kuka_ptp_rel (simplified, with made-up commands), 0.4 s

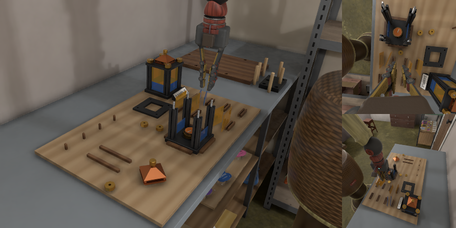R joints -15 8 38 105 1 29 -95, 476 122 155, -1 1 -100, 95 32 0, 14. Torso joints 321. Camera -21 871 546, 56 -66 -50, -74 -67 5

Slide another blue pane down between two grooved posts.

PTP_REL {A1 9.50, A2 6.87, A3 -0.03, A4 -6.48, A5 -0.06, A6 -0.49, A7 -16.29}
GRIP(10.5)
